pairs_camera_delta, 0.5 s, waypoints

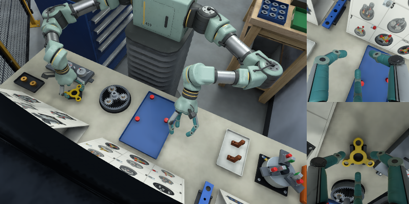R -414 -64 997, -7 53 85, 37 -78 51, 70, tips 0 -43 147, 37 21 147, -37 22 147. L 107 114 807, -20 90 39, -82 7 -57, 62, tips 0 39 146, 33 -20 147, -33 -20 146. Base. Camera 896, 7 -52 -85

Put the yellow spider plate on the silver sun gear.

R: position x=+0 y=+8 z=+14 rotation rx=+0.1 ry=+0.0 rz=+0.0 grip=-15 thumb thumb_x=+0 thumb_y=+9 thumb_z=+0 index index_x=-6 index_y=-4 index_z=+0 middle middle_x=+7 middle_y=-5 middle_z=+0 | L: position x=+0 y=+0 z=+0 rotation rx=+0.1 ry=+0.1 rz=+0.0 grip=+1 thumb thumb_x=+0 thumb_y=+0 thumb_z=+0 index index_x=+0 index_y=+0 index_z=+0 middle middle_x=+0 middle_y=+0 middle_z=+0 | base forward=+0 left=+0 turn_left=+0.0
